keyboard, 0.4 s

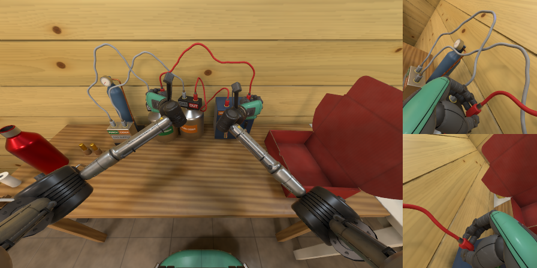R 206 293 529, 9 19 98, 100 -1 -9, 13, tips 15 33 124, 24 61 125, 6 61 125, -10 43 56, -22 42 51. L -168 270 540, 8 22 97, 100 0 -8, 13, tips 15 -33 124, 24 -61 125, 7 -61 125, -10 -43 56, -22 -42 50. Base. Head 0 38. Camera 524, 0 69 72, 100 0 0

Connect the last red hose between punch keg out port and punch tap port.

R> f2 w1 x13 thumb 1 0 0 middle 0 0 -2 L> f2 x13 thumb 1 -5 -3 index 0 2 -1 middle 0 3 -2
